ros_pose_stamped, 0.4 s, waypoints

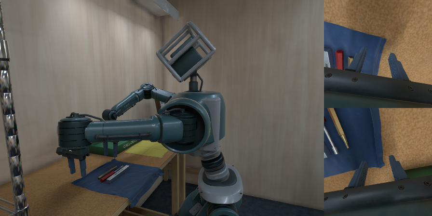R 469 -65 47, 1 4 -100, 98 -18 1, 50. L 510 147 47, -1 -4 -100, 98 -18 0, 51. Base. Camera -30 832 434, 23 -96 -14, -97 -23 -2
right_pose: {position: {x: 0.4686, y: -0.0647, z: 0.0474}, orientation: {x: -0.767, y: -0.641, z: -0.019, w: 0.012}}
right_gripper: {position: 0.0497}
left_pose: {position: {x: 0.5105, y: 0.1472, z: 0.0466}, orientation: {x: 0.768, y: 0.639, z: -0.019, w: 0.013}}
left_gripper: {position: 0.0512}
base: {forward: 0.0000, left: 0.0000, turn_left: 0.000}

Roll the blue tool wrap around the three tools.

right_pose: {position: {x: 0.4674, y: -0.0642, z: 0.0134}, orientation: {x: -0.767, y: -0.641, z: -0.020, w: 0.011}}
left_pose: {position: {x: 0.5098, y: 0.1470, z: 0.0123}, orientation: {x: 0.768, y: 0.640, z: -0.016, w: 0.013}}
base: {forward: -0.0005, left: 0.0001, turn_left: 0.000}
